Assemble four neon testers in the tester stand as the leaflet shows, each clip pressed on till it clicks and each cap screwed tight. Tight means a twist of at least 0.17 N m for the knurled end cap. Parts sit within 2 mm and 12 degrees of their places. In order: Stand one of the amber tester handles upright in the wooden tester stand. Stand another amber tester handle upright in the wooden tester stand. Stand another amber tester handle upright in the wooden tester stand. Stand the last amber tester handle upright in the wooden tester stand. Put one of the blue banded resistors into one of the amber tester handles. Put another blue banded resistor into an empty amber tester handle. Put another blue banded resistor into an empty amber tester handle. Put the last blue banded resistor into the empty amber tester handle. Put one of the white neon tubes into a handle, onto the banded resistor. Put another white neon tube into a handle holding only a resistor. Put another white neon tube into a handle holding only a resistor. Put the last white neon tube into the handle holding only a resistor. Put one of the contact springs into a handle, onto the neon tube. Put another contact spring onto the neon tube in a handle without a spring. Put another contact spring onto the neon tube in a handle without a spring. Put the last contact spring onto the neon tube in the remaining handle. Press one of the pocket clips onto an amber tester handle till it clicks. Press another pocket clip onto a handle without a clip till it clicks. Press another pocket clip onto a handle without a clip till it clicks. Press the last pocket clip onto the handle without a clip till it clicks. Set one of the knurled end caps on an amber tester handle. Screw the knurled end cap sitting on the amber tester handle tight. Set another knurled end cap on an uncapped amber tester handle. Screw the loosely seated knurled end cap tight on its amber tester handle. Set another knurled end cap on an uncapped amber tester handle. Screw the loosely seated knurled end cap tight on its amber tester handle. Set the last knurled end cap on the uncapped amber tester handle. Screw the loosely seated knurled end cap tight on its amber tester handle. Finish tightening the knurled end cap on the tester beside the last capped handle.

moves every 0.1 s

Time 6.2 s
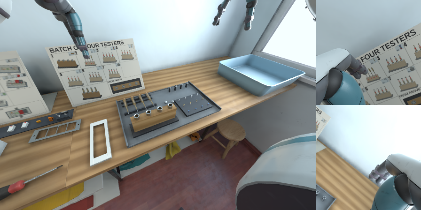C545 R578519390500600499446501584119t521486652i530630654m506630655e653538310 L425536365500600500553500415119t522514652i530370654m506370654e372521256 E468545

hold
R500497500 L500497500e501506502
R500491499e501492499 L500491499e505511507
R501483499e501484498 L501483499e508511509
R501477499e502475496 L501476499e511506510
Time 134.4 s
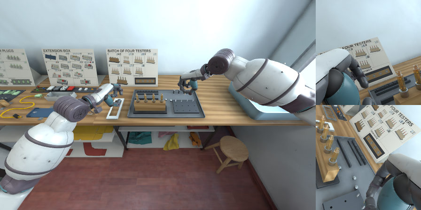C545 R541601375499600500435500576000t524548633i528567635m509555584e645567282 L446603365540580545493551414010t524464633i526420635m509446592e368625231 E500545

R451470495
R450475494
R449482493
R450492492
R456500492e474502522
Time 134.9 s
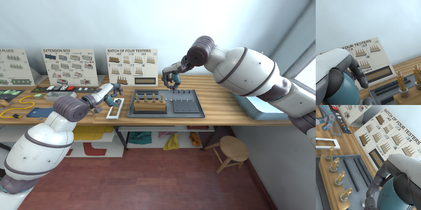C545 R516590372499600500435500576000t524548633i528567635m509555584e631566298 L446603365540580545493551414010t524464633i526420635m509446592e368625232 E500545

R465503493
R477506495
R488510497
R497509500
hold
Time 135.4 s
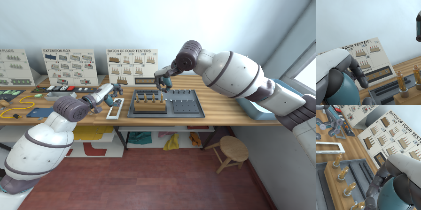C545 R506594370499600500435500576000t524548633i528567635m509555584e624568303 L446603365540580545493551414010t524464633i526420635m509446592e368625231 E500545

hold
R500500499
hold
R500501500
R500502501
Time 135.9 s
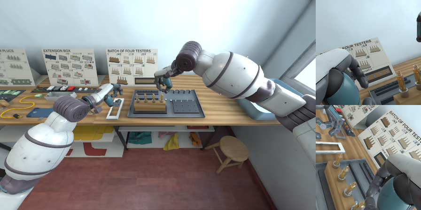C545 R506594370499600500435500576000t524548633i528567635m509555584e624568302 L446603365540580545493551414010t524464633i526420635m509446592e368625232 E500545

R500505500
R500506500
R500506500
R500506500
R500505500
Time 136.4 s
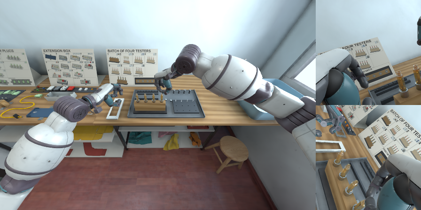C545 R506597370499600500435500576000t524548633i528567635m509555584e624570302 L446603365540580545493551414010t524464633i526420635m509446592e368625231 E500545

R500503500
hold
hold
hold
R500499500t500502499i500498499
R500498500t500501500i500499500
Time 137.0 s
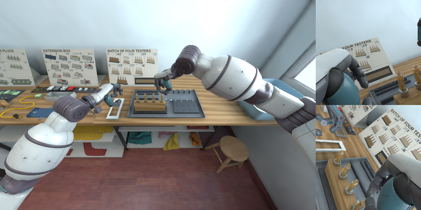C545 R506597370499600500435500576000t524548633i528567635m509555584e624570302 L446603365540580545493551414010t524464633i526420635m509446592e368625231 E500545

R500497500t500499500i500501500
R501497500
R504493502t500497500i499504500m500500502
R509489505t500494500i499507500m500500503
R520489511t500493500i499508500
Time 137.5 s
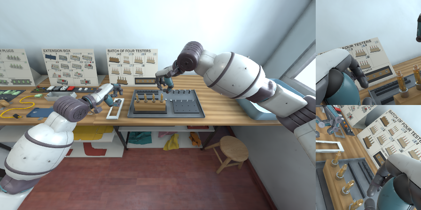C545 R507595371499600500435500576000t524545634i527571635m509555586e625569302 L446603365540580545493551414010t524464633i526420635m509446592e368625231 E500545

R530493516t500496500m500500503e516492490
R539500521m500500503e519493486
R542508524m500500503
R537524524m500500503
R528538523m500500503
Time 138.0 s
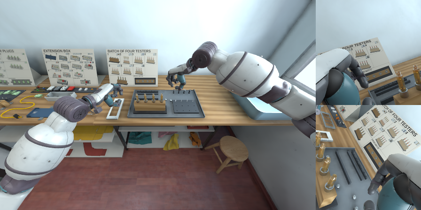C545 R525597381499600500435500576005t524540634i526576635m509554590e633567296 L446603366540580545493551414010t524464633i526420635m509446592e368625232 E500545

R520548521
R517548519m500500502e502516492
R513544514e501514494
R509537509e500512495
R504526504
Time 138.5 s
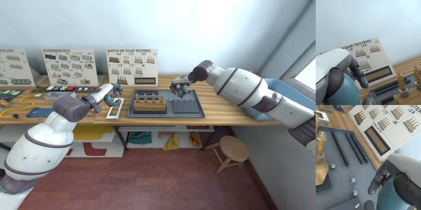C545 R533619389499600499435500576004t524541634i526576635m509554593e633575292 L446603365540580545493551414010t524464633i526420635m509446592e368625231 E500545

R501517501
R500508500
hold
hold
hold
R498504498
